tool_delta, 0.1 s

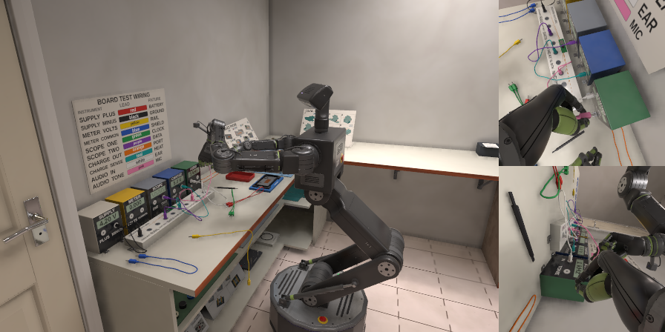R -213 548 1632, -90 44 1, -11 -20 -97, 0, tips 14 39 123, 19 50 125, 6 44 68, -10 41 61, -22 40 55. L -253 502 1543, -23 77 59, 32 -52 79, 0, tips 14 -37 125, 15 -59 126, 7 -44 64, -10 -43 56, -22 -42 51. Base. Camera 665, -1 32 95, 100 2 0

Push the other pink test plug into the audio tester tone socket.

R500500500500500500500t500503499i500501500m500500500r500500500l500500501 L488481536505500493500t502489497i502512496m500500500r500500500l500501500 B500500500
